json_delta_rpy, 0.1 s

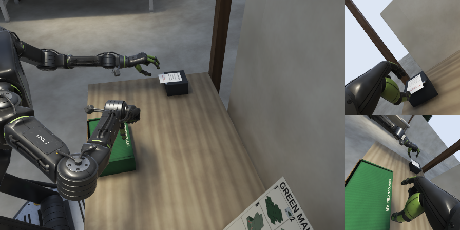R 402 -156 166, 5 6 -100, 54 84 7, 56, tips 15 0 124, 27 102 125, 6 40 64, -10 38 59, -21 38 55. L 661 216 133, 68 -17 -71, -69 17 -70, 44, tips 15 -18 124, 24 -76 125, 6 -76 125, -10 -40 66, -21 -39 59. Base. Camera 198 -1001 989, 32 68 -67, 91 -42 1

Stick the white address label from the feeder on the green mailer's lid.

{"left": {"position": {"x": 2.7, "y": -0.1, "z": -11.5}}}
